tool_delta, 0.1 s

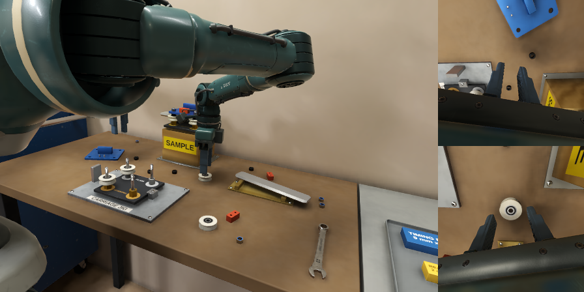R -20 322 771, -1 100 0, 16 1 99, 51. L -297 249 854, 0 100 -1, 63 0 78, 23. Base. Camera 365, 2 32 95, 100 -6 0

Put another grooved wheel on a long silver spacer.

R500500513499499500500 L500500501500500500500
